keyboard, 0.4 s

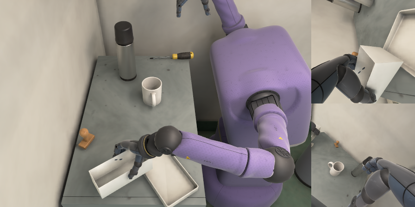R 131 470 872, 0 100 0, -100 0 1, 83, tips 17 -11 104, 26 92 107, 7 92 107. L -95 716 405, -46 79 -40, 57 -8 -82, 63, tips 17 -2 106, 26 -81 107, 7 -81 107. Camera 814, 0 74 68, 100 0 0

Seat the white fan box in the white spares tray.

L> d39 w5 q16 x15
